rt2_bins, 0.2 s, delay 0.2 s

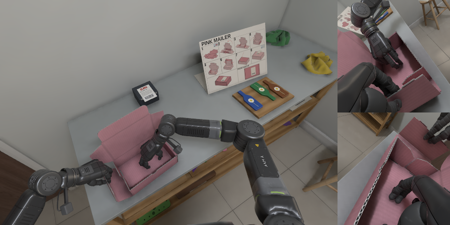R 525 -70 767, 1 0 -100, -2 100 0, 46, tips 15 16 125, 24 77 125, 6 78 125, -10 40 66, -22 39 60. L 515 130 858, 1 -9 -100, -11 99 -9, 0, tips 15 -39 123, 23 -51 126, 6 -52 125, -9 -40 58, -21 -41 53. Base. Camera 164 -11 1561, 56 -26 -78, -51 -86 -8

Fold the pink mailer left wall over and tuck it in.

0 128 128 128 128 128 128 131 128 128 128 128 128 128 128 128 128 128 128 128 128 128 128 131 108 129 152 130 128 255 128 128 128 128 129 128 128 128 128 127 127 127 128 128 127 128 128 128
